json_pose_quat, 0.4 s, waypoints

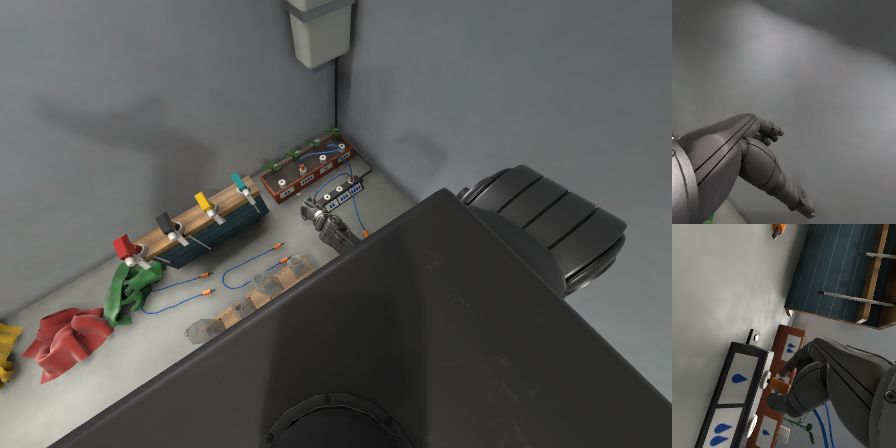R 481 -193 61, 60 -57 -56, 69 72 0, 15, tips 13 20 104, 13 59 105, 5 37 59, -8 34 52, -18 34 47. L 434 282 710, 77 -56 -31, -60 -80 -3, 81, tips 13 10 103, 18 -89 104, 3 -89 105, -11 -90 102, -24 -88 86. Base. Head -34 66. Camera 101 -32 783, 34 -23 -91, -56 -83 0
{"right": {"position": [0.481, -0.193, 0.061], "rotation": [0.436, 0.329, 0.819, -0.175], "gripper": 0.015, "thumb": [0.013, 0.020, 0.104], "index": [0.013, 0.059, 0.105], "middle": [0.005, 0.037, 0.059], "ring": [-0.008, 0.034, 0.052], "little": [-0.018, 0.034, 0.047]}, "left": {"position": [0.434, 0.282, 0.710], "rotation": [0.173, 0.764, -0.263, 0.563], "gripper": 0.081, "thumb": [0.013, 0.010, 0.103], "index": [0.018, -0.089, 0.104], "middle": [0.003, -0.089, 0.105], "ring": [-0.011, -0.090, 0.102], "little": [-0.024, -0.088, 0.086]}, "base": [0.000, 0.000, 0.000], "head": [-0.593, 1.148]}

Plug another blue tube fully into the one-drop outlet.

{"right": {"position": [0.483, -0.191, 0.076], "rotation": [0.417, 0.340, 0.825, -0.171], "gripper": 0.014, "index": [0.012, 0.059, 0.105], "middle": [0.005, 0.036, 0.062], "ring": [-0.008, 0.034, 0.055], "little": [-0.017, 0.033, 0.050]}}
